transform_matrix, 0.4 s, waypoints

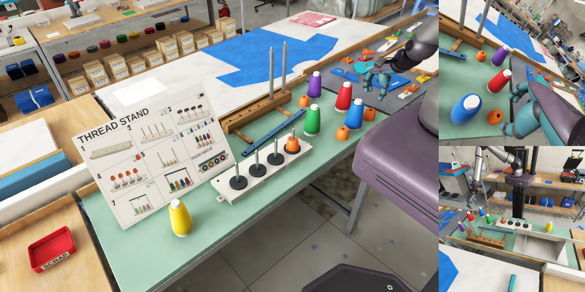R 462 -337 113, 0 0 -100, 97 -26 0, 52, tips 15 13 124, 24 80 125, 7 80 125, -10 40 66, -22 39 60. Base. Camera -110 528 690, 71 -29 -64, -46 -88 -11
matrix: 0.261 0.965 -0.002 0.462 0.965 -0.261 0.003 -0.337 0.002 -0.003 -1.000 0.113; gripper: 0.052; thumb: 0.015 0.013 0.124; index: 0.024 0.080 0.125; middle: 0.007 0.080 0.125; ring: -0.010 0.040 0.066; little: -0.022 0.039 0.060
base: 0.000 0.000 0.000

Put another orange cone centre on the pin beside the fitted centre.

matrix: 0.268 0.963 0.007 0.463 0.963 -0.268 -0.002 -0.343 0.000 0.007 -1.000 0.069; thumb: 0.015 0.012 0.124; little: -0.021 0.039 0.060
